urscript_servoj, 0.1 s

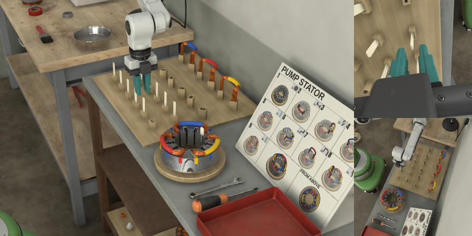R joints -32 88 120 127 -69 -67 -3, 584 -120 120, 0 0 -100, -99 11 0, 21. Torso joints 535. Base. Camera -132 -1470 1007, 44 71 -55, 84 -54 -1
servoj([-0.5635, 1.5317, 2.1014, 2.2079, -1.2022, -1.1754, -0.0496])
rq_move(198)
set_torso([0.535])
set_base([0.000, 0.000, 0.0000])

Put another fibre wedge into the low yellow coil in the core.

servoj([-0.5626, 1.5258, 2.1065, 2.2027, -1.1959, -1.1736, -0.0489])
set_base([0.000, 0.000, -0.0002])
